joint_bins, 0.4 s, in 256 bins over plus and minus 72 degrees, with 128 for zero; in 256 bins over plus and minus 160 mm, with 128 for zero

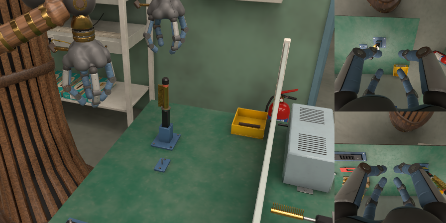R joints 30 38 -75 107 40 -113 -12, 572 -24 1074, 0 0 -100, 33 95 0, 36, tips 0 -28 179, 27 0 179, 0 28 179, -28 0 179. L joints -50 61 99 126 -61 -100 -93, 509 355 1124, 0 0 -100, -95 32 0, 70, tips 0 45 179, 45 0 179, 0 -45 179, -45 0 179. Torso joints 599. Camera 1369 -505 1550, -61 61 -50, 71 70 -1

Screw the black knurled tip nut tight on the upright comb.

done
